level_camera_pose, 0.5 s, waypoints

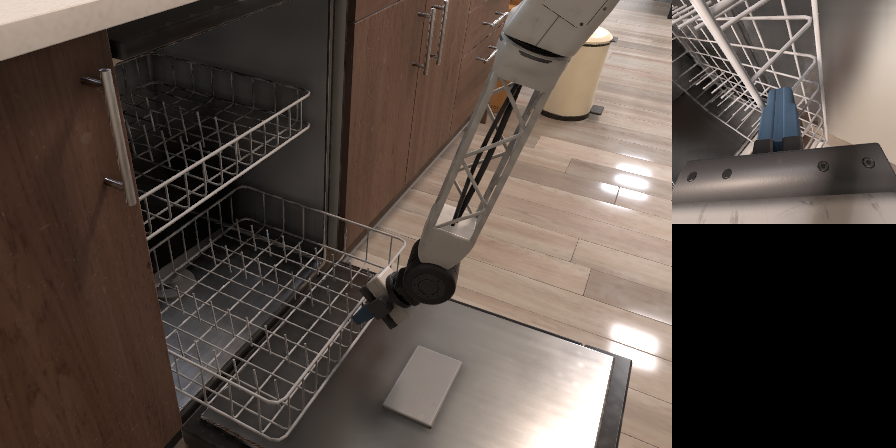R 78 781 821, -60 78 20, 65 61 -46, 0. Camera 897, 2 57 82, 100 -3 0
R519695455440578520565561454000

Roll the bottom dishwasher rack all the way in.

R491695471437574524560566455000
